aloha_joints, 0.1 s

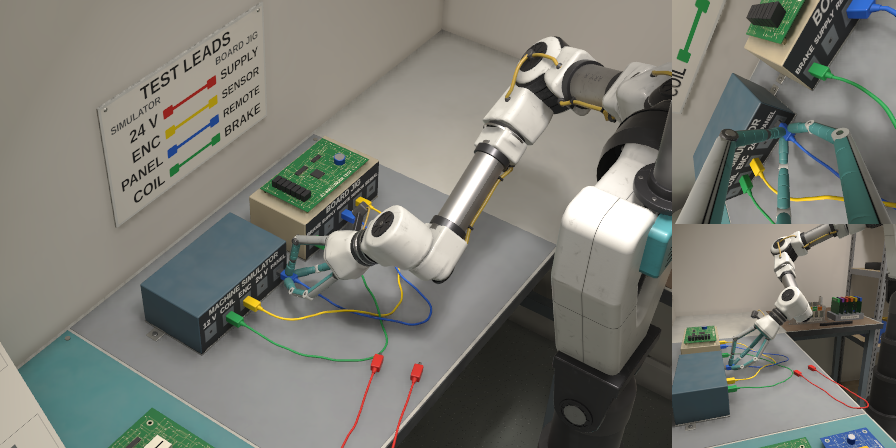R joints 65 37 -119 109 0 -68 -69, 593 -90 49, 72 1 -69, -69 -3 -72, 7, tips 0 -4 197, 12 6 199, -11 6 199. Torso joints 471. Base. Camera -284 1001 1407, 44 -61 -66, -81 -59 1
[1.133, 0.643, -2.076, 1.902, -0.007, -1.185, -1.200, 0.04, 0.000, -0.004, 0.197, 0.012, 0.006, 0.199, -0.011, 0.006, 0.199, 0.471, 0.000, 0.000, 0.000]

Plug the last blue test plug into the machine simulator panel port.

[1.137, 0.642, -2.072, 1.890, 0.000, -1.173, -1.205, 0.08, 0.000, -0.001, 0.196, -0.019, -0.002, 0.185, 0.021, -0.002, 0.186, 0.471, 0.000, 0.000, 0.000]
